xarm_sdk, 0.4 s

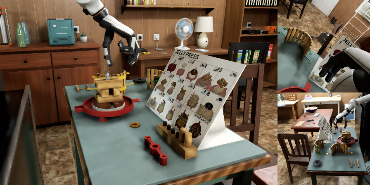R 606 -55 233, -1 -1 -100, 99 -10 -1, 66, tips 21 22 177, 33 111 178, 9 108 178, -14 57 94, -31 55 85. Base. Camera 225 -959 414, 44 84 -31, 89 -46 0
arm.set_servo_cartesian([606.4, -55.0, 233.0, -179.4, 0.8, 84.1])
arm.set_gripper_position(414)
arm.move_thumb(21.4, 21.8, 176.8)
arm.move_index(33.5, 111.2, 178.4)
arm.move_middle(8.6, 108.0, 178.1)
arm.move_ring(-14.2, 56.6, 94.3)
arm.move_little(-30.6, 55.0, 84.9)
base.move(0.0, 0.0, 0.0)

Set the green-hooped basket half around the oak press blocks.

arm.set_servo_cartesian([655.6, -34.8, 232.0, -180.0, 0.6, 82.5])
arm.set_gripper_position(214)
arm.move_thumb(21.4, 37.3, 176.8)
arm.move_index(33.4, 90.5, 178.4)
arm.move_middle(8.6, 92.2, 178.1)
arm.move_ring(-14.3, 57.1, 93.7)
arm.move_little(-30.3, 55.1, 85.1)
base.move(0.1, 0.1, 0.0)
